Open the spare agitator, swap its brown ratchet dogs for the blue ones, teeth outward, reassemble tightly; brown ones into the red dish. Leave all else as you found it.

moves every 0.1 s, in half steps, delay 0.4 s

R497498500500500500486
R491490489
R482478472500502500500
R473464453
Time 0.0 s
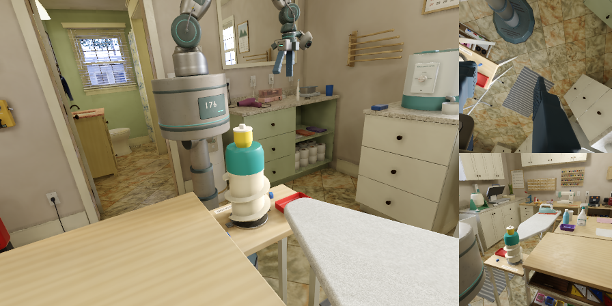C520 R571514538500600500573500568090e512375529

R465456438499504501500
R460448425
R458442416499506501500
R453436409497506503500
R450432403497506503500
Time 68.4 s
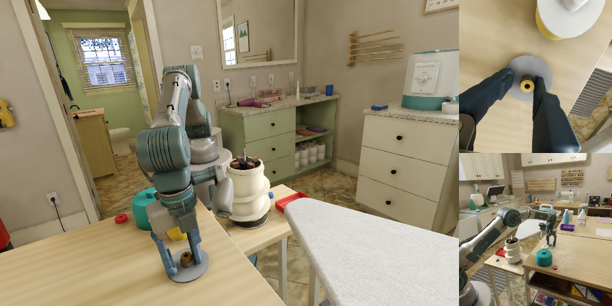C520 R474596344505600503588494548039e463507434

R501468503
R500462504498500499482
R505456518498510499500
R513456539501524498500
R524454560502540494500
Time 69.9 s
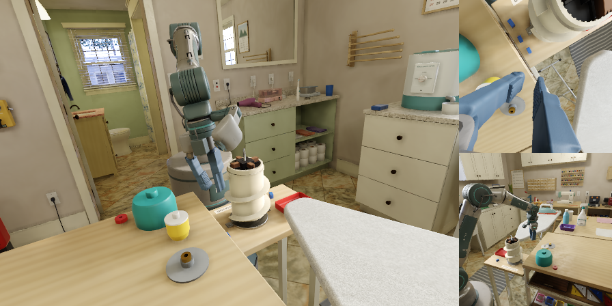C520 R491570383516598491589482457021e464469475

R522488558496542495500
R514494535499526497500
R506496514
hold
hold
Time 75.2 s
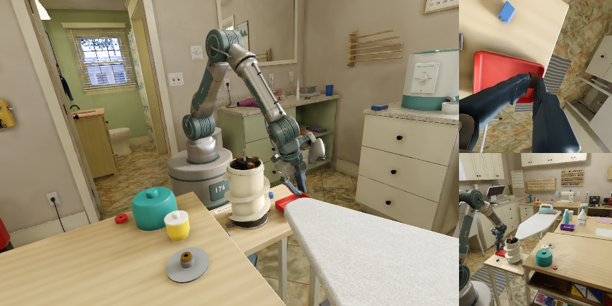C520 R557610431528595516583468545012e496480472

R498536502
R500528502
R500514502
R498504502
hold
hold
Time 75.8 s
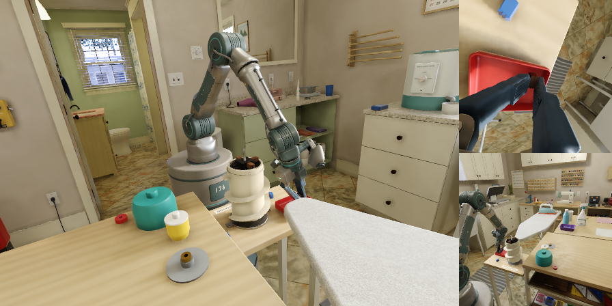C520 R557618431528595516583468546012e499484468

E508498
E530492
E563484
E597475
E621468
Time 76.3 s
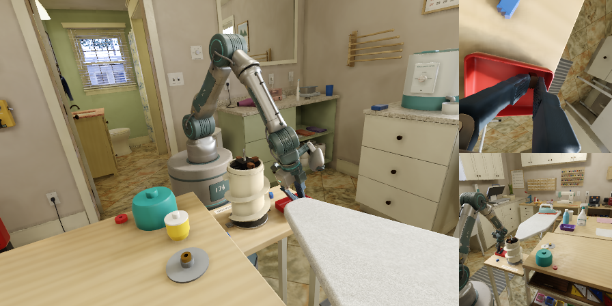C520 R557619431528595516583468546012e499484468

E632465
E627467
E606473
R499500502 E572481
hold
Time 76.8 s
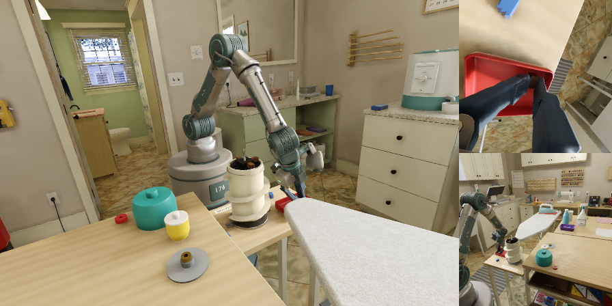C520 R557619431528595516583468546012e499484468

hold
hold
hold
hold
hold
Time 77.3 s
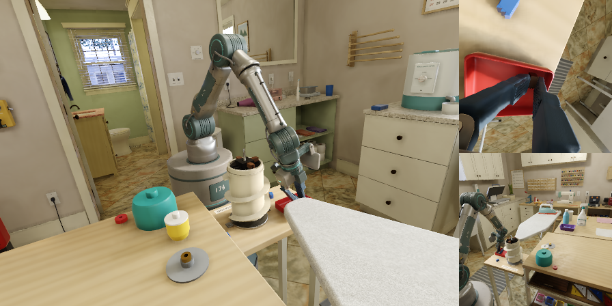C520 R557619431528595516583468546012e499484468

R499500502500500500510
R499500502500500500509
hold
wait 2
R499496502
R499492502
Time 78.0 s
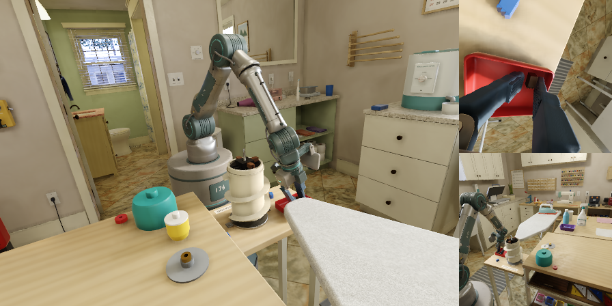C520 R557619431528595516583468546021e500484468

R499480502
R499464502
R499444502
R499430502500500500515
R492418493498494499500
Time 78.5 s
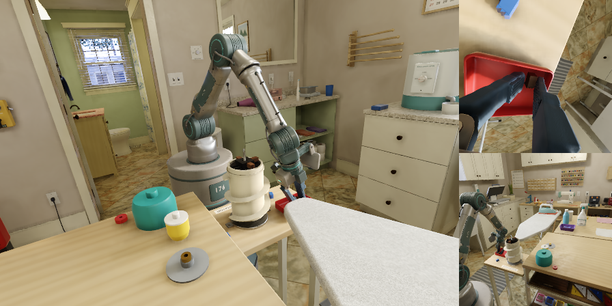C520 R557617431528595516583468546021e499484468

R481410480498484499500
R465406464496474500500
R453404454496464500500
R444404448496458499500
R436408443494452501500
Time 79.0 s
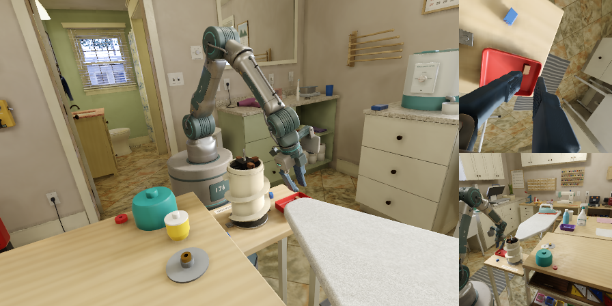C520 R555599429528595516580468551036e492476476

R427418441494448500500
R421430442494446500500
R412444442493446500500
R409458444494446501500
R407476447495446502500
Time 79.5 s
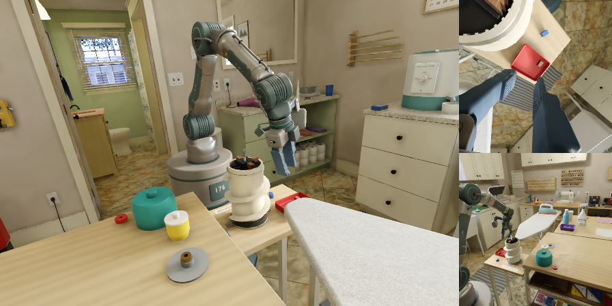C520 R540574415521595521553471579036e482472476

R406492450495446504500
R406510455495448503500
R409524458494450505500
R415542466494452506500
R422556472491456507500
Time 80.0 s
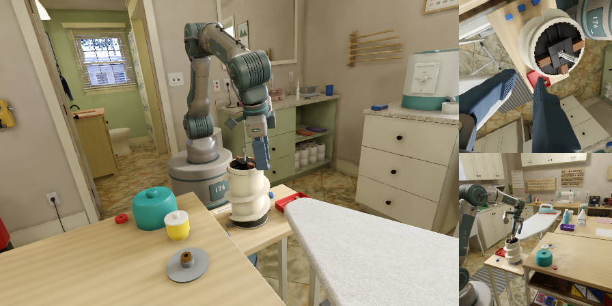C520 R516565400510597523509476597036e476474469

R432568483491460507500
R442576492490464506500
R456578500492470506500
R468568505491476505500
R480546506494484504500
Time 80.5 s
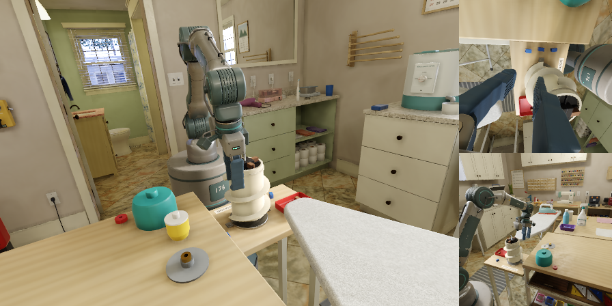C520 R494577390497598519469481593036e472477463

hold
R498502504
hold
R501498503
hold
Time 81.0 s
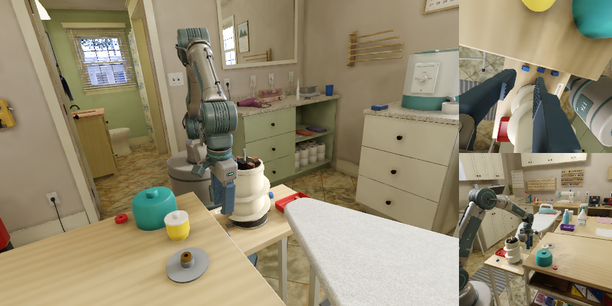C520 R486592390491599512453485587036e471478461

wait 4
R502496505
hold
hold
R499498502
hold
R499500502500500500496
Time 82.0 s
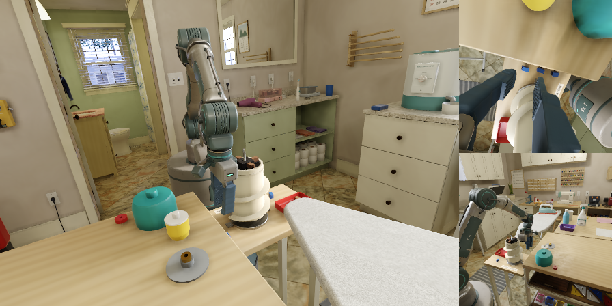C520 R486592391490599512453485587036e472478462

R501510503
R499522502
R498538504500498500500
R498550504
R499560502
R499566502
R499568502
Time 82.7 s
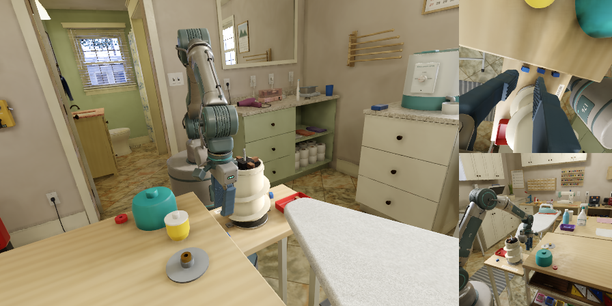C520 R486595391490599513453484587032e472480459

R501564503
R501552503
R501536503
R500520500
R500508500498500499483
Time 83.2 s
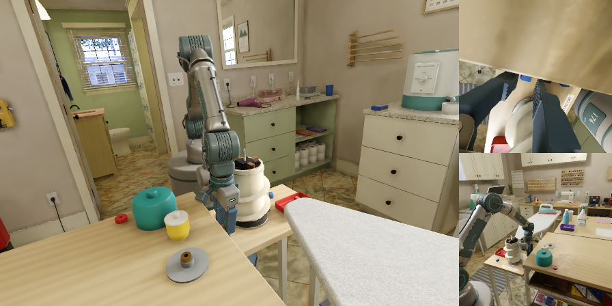C520 R486613391490599513452484586032e474487451

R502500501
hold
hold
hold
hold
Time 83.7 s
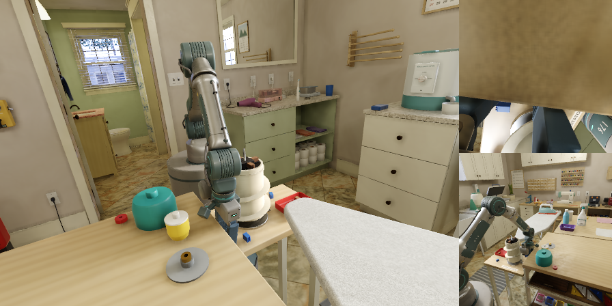C520 R486621390491599512452485586032e475490449

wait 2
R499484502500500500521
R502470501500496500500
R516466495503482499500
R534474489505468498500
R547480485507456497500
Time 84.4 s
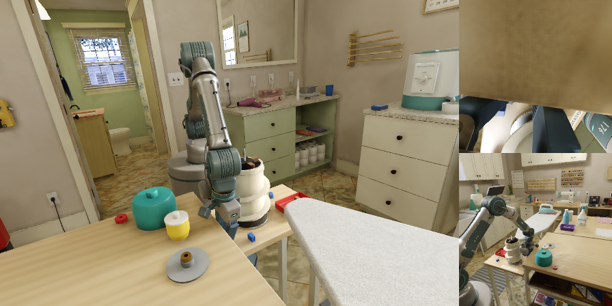C520 R486621390491599512452485586015e475490449

R553484485507450498500
R550488488506454500500
R543492490504462499500
R525494496502476499500
hold
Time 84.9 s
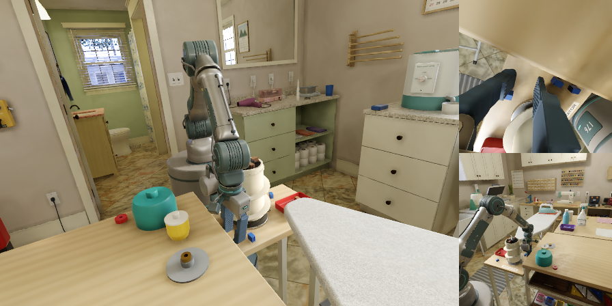C520 R494614388489598513431483570036e479491449

hold
hold
hold
R501508502501496502497
R503518501500492504500
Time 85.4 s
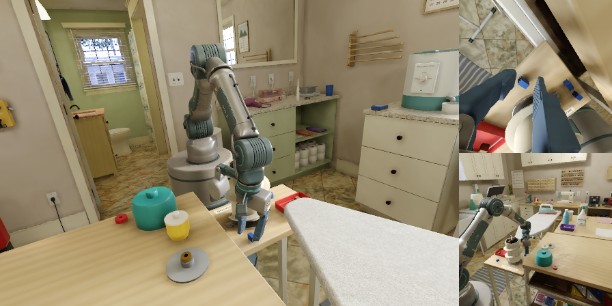C520 R501613386486598513416481551036e483492449

R504526502500494504500
R504528502
R501520502
R501508502500498500484
R501502502
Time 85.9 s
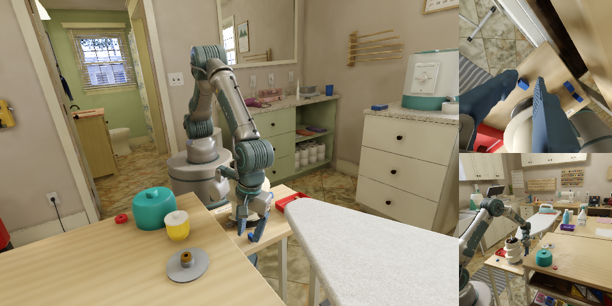C520 R502616385484598513415479549033e485495447

hold
hold
hold
hold
R499492503500500500513
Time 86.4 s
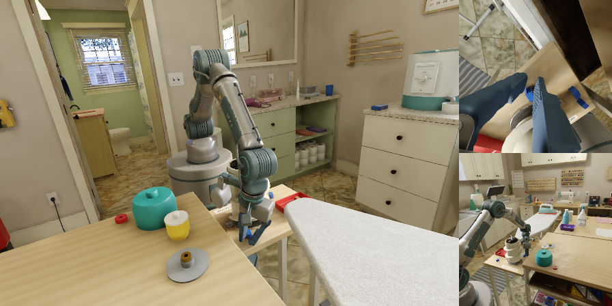C520 R502620385483598513415479548017e485497446

R498488504500500500517
R499478503
R500472504499498498500
R503474505504478495500
R504480507509456492500
R506490508514438491500
R506494511515432490500
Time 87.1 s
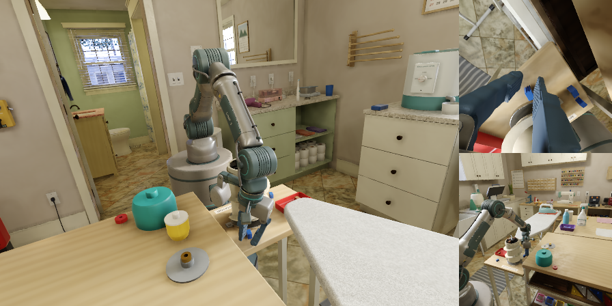C520 R502616385483598513414479547034e485495448

R505498511517436492500
R503500510516446494500
R502500506510468498500
R500498504502488498500
hold
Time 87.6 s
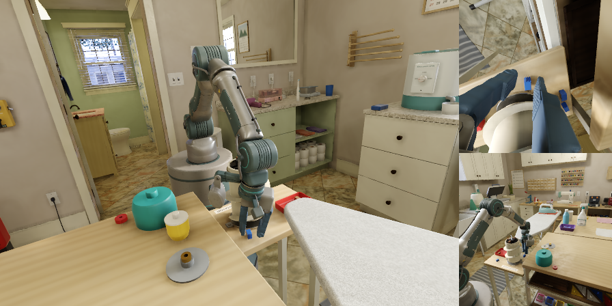C520 R503614387484597515401483501034e485494448

hold
hold
R502504502500500500488
R501514504500498500500
R502522502
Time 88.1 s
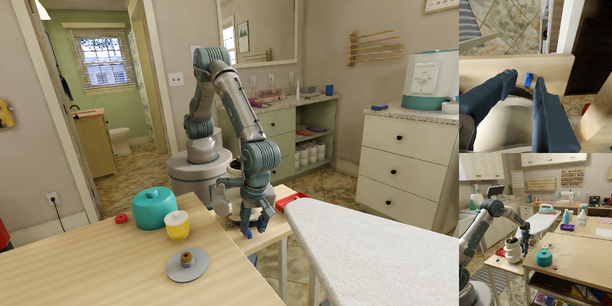C520 R503615388482597517403486479034e486495448

R500524502
R502518502
R502508502500500500486
R502500502
hold
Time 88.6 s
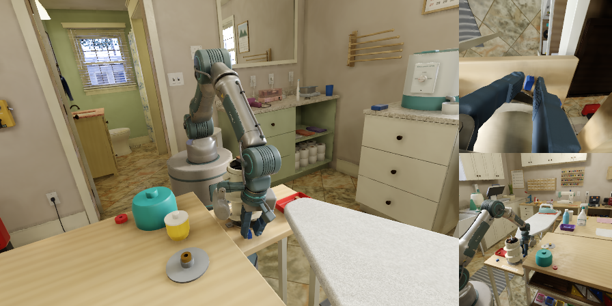C520 R504619388482597517403486479022e486497446

hold
hold
hold
R499486504
R499470504
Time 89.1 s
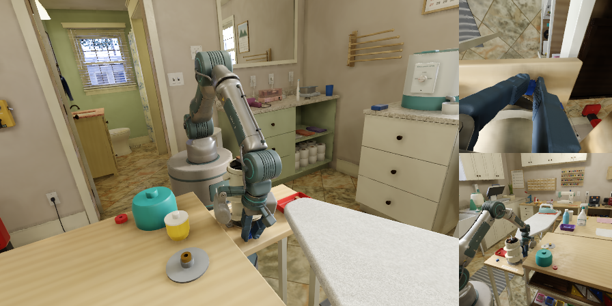C520 R504621388482597518403486479012e487498446

R500442502
R502418502
R502396502
R500386502
R500380502
R500382502
R499392504
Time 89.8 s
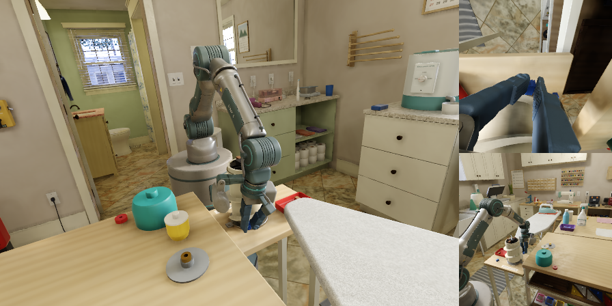C520 R504604388482597517403486479012e484490452

R497406504
R486430499502504502500
R472456497501510504500
R458482495499514504500
R450500495500514502500
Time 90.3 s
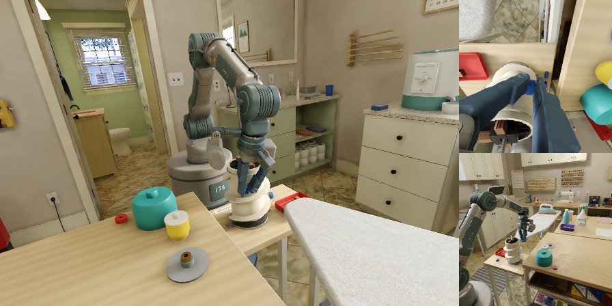C520 R504577388482597517403486479012e481481461

R442516495500516504500
R438530492500520504500
R436540492500520504500
R436546493500520504500
R442550493498518504500
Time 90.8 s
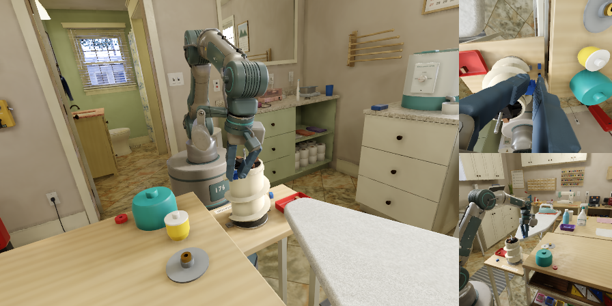C520 R494570386482596519402484489012e476480460

R447552493498516504500
R455552494498514504500
R465550496500510502500
R482544501
R494534501
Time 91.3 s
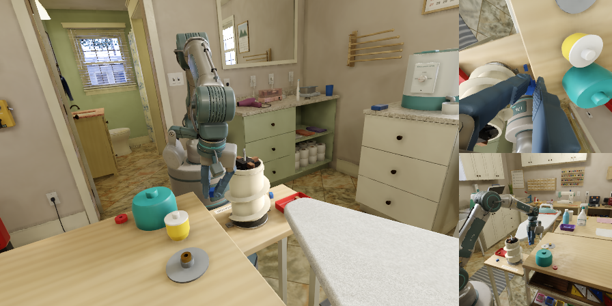C520 R478583384483596523402481506012e470484454

R500522502
R501512504498500500500
hold
hold
hold
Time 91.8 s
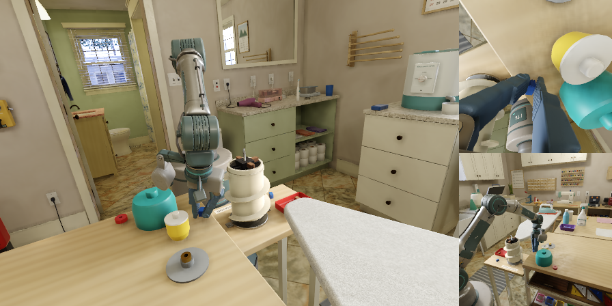C520 R471595382483596524403480512012e468488450

R500498502
hold
hold
hold
hold
hold
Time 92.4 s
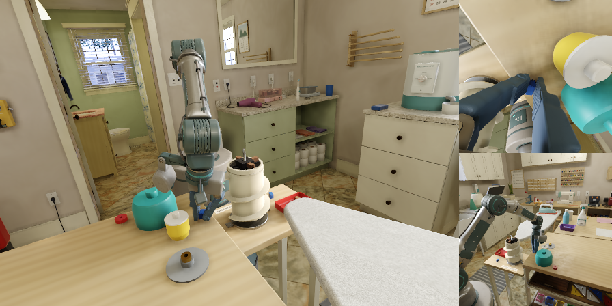C520 R472595382483596524403479513012e468488450

hold
hold
R500496502500500500512
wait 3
R499496504
R497496505
R495494505
R496484503
R498474502
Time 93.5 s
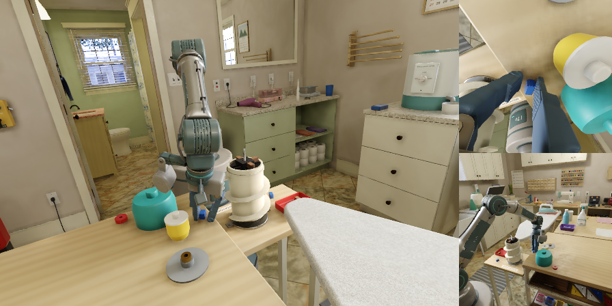C520 R472595382483596524403479513024e468488450

R500470502
R501472504498500502512
R500478502489498506500
R502488502477498508500
R503494504473498511500
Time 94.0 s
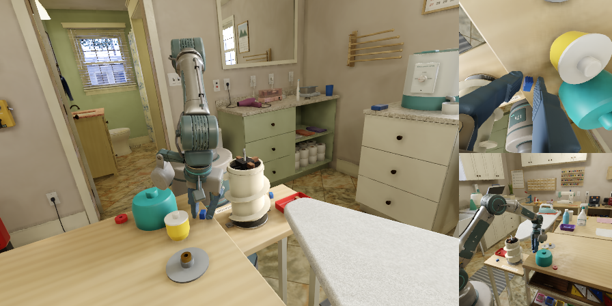C520 R471592383483596524403479513024e468486451

R502498502475498510500
R502500500485498505500
R500498502
hold
hold
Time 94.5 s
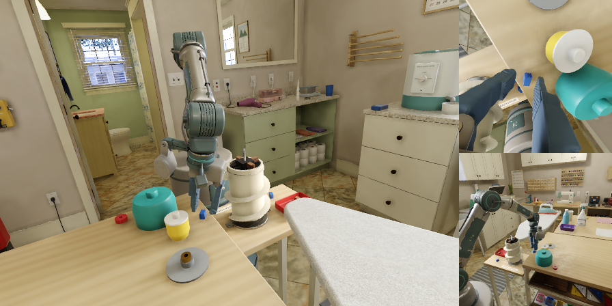C520 R471589383476597509404475515036e469479460

hold
R498506502500498502490
R498514502500496502500
R500522502500496500500
R500524502
R500518502
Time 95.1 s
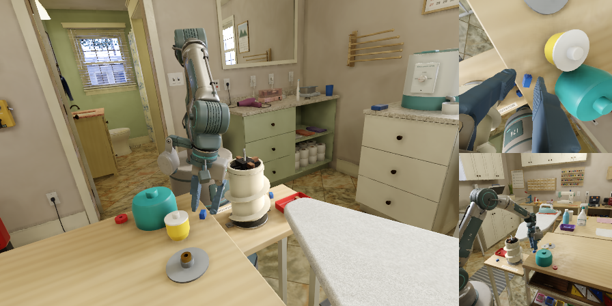C520 R471589382475597504404475515036e469479460

R502508502500498500481
hold
hold
hold
hold
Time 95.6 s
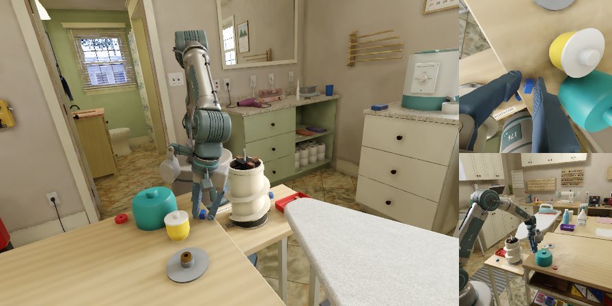C520 R471595382474597504404474512013e470481458

hold
R501488504
R501476504
R500462502
R503454504498504500500
R513444519497516496500
